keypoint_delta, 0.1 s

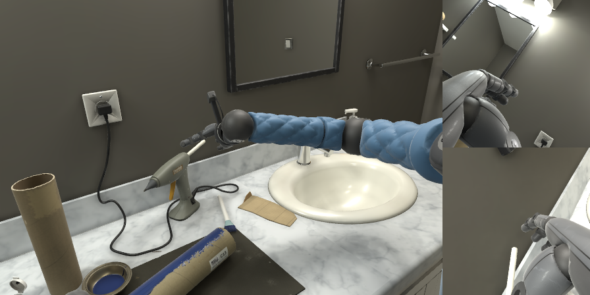R -77 307 819, -79 45 41, 54 20 82, 96, tips 17 -35 109, 31 126 109, 6 124 111, -19 117 111. L -141 113 126, 13 3 99, 89 43 -13, 96, tips 17 13 122, 29 -106 124, 6 -107 125, -18 -107 121. Camera 515, -2 37 93, 100 5 0

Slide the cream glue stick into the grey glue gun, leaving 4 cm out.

R500500500t500498497i500504498m500507496r499511494 L500500500500500500500500500
